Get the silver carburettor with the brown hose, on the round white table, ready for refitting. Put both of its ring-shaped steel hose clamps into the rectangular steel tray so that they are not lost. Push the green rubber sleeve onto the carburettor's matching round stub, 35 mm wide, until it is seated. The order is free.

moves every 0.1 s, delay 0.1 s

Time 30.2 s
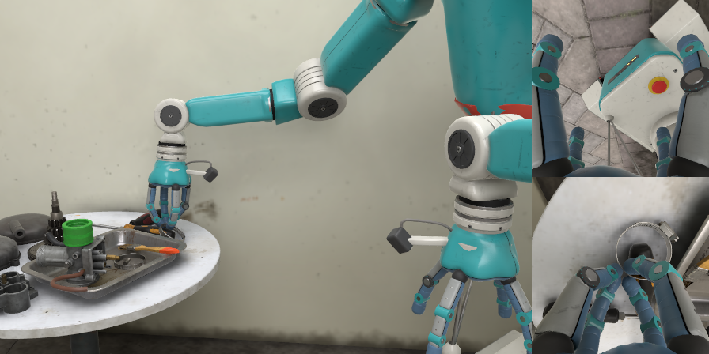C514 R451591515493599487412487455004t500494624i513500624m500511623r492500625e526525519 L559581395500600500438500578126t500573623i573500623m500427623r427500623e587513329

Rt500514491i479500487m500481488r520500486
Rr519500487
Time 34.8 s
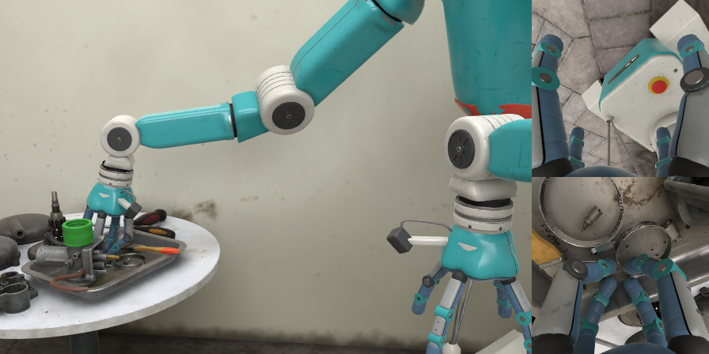C514 R426595487479598496403479513017t500485623i515500623m500515623r485500623e508527494 L559581395500600500438500578126t500573623i573500623m500427623r427500623e587513329

R503470502t500499500
R507465501t500496500i504500500m500505500r495500500
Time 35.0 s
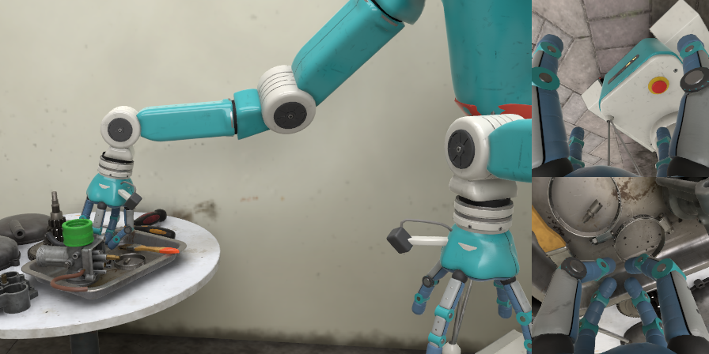C514 R426589488478598496403479513018t500484623i515500623m500515623r485500623e509527495 L559581395500600500438500578126t500573623i573500623m500427623r427500623e587513329

R517466499t500488500i513500500m500513500r487500500
R528470497t500485500i516500500m500516500r484500500
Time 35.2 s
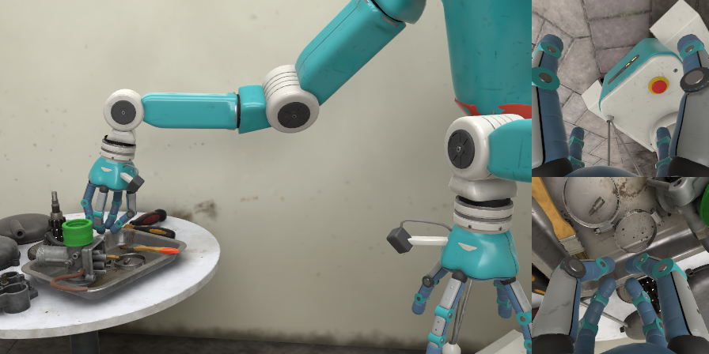C514 R428582488478598496403479513021t500482623i517500623m500517623r483500623e511527499 L559581395500600500438500578126t500573623i573500623m500427623r427500623e587513329

R536473495
R539475494
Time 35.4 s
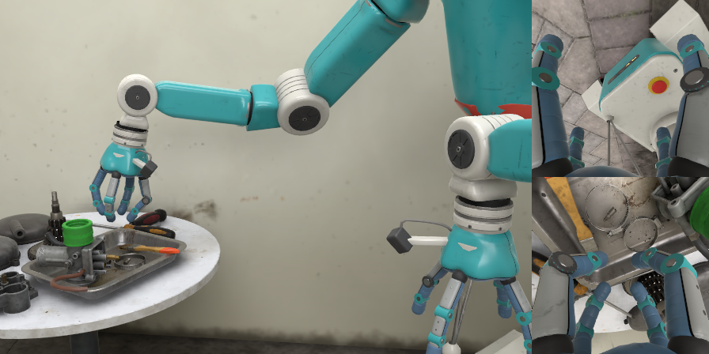C514 R435576487478598496403479513041t500472623i526500623m500526623r474500623e516529503 L559581395500600500438500578126t500573623i573500623m500427623r427500623e587513329

R537478495
R533481496
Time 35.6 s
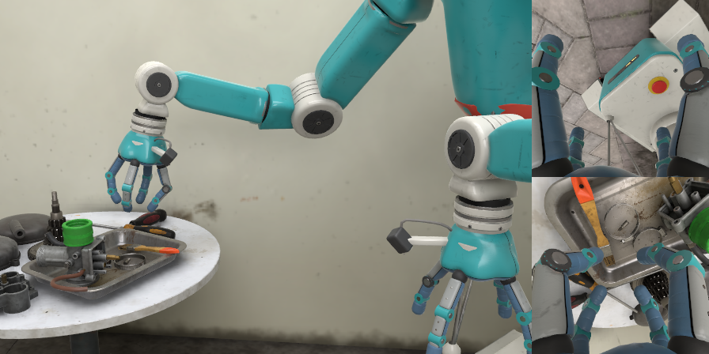C514 R444570486478597496403479513049t500469623i531500623m500531623r469500623e522531507 L559581395500600500438500578126t500573623i573500623m500427623r427500623e587513329

R524485496
R517490497
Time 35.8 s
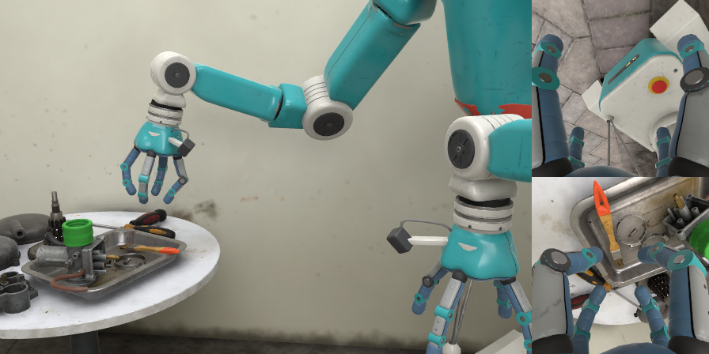C514 R450567485478597496403479513050t500468623i532500623m500531623r469500623e527532510 L559581395500600500438500578126t500573623i573500623m500427623r427500623e587513329

R509495499
hold
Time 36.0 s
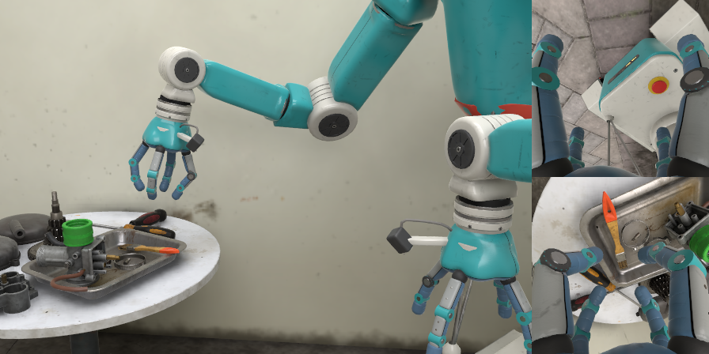C514 R453565484478598496403479513050t500468623i532500623m500532623r469500623e530533511 L559581395500600500438500578126t500573623i573500623m500427623r427500623e587513329

hold
R500498500
R500498500
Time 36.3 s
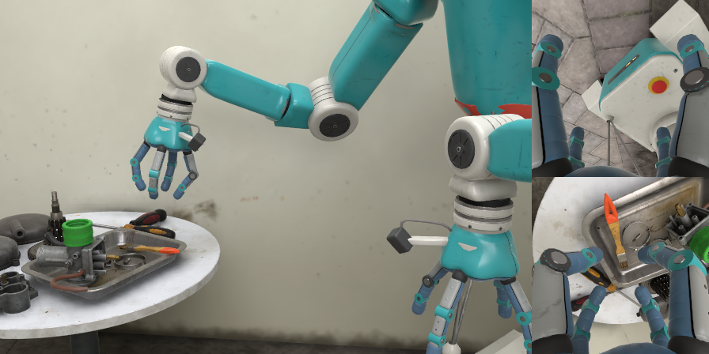C514 R453565484479598496403479513050t500468623i532500623m500532623r469500623e530533511 L559581395500600500438500578126t500573623i573500623m500427623r427500623e587513329

hold
hold
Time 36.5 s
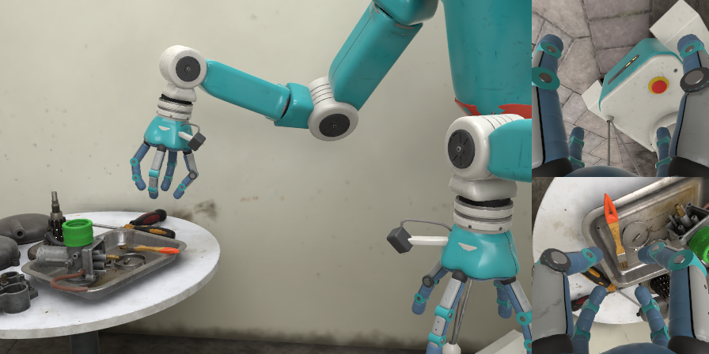C514 R453565484479598496403479513050t500468623i532500623m500532623r469500623e530533511 L559581395500600500438500578126t500573623i573500623m500427623r427500623e587513329

hold
hold
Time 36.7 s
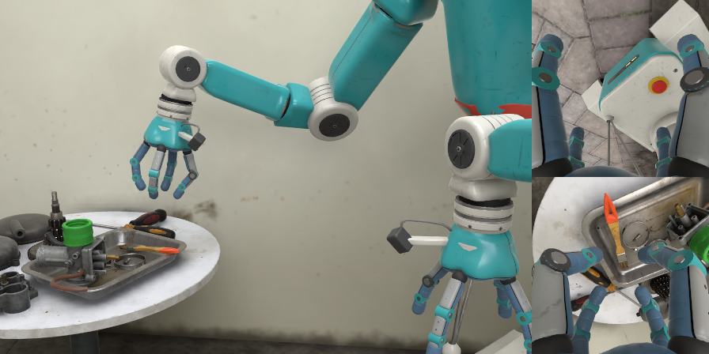C514 R453565484479598496403479513050t500468623i532500623m500532623r469500623e530533511 L559581395500600500438500578126t500573623i573500623m500427623r427500623e587513329

hold
hold
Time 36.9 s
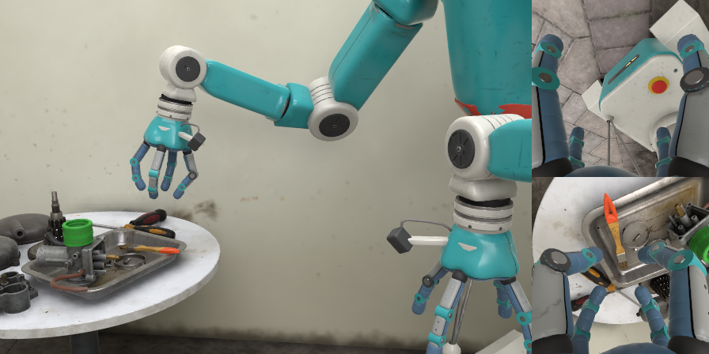C514 R453565484479598496403479513050t500468623i532500623m500532623r469500623e530533511 L559581395500600500438500578126t500573623i573500623m500427623r427500623e587513329

hold
hold
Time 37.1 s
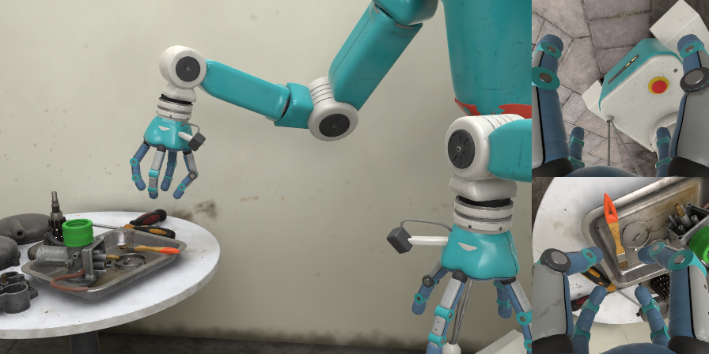C514 R453565484479598496403479513050t500468623i532500623m500532623r469500623e530533511 L559581395500600500438500578126t500573623i573500623m500427623r427500623e587513329

done
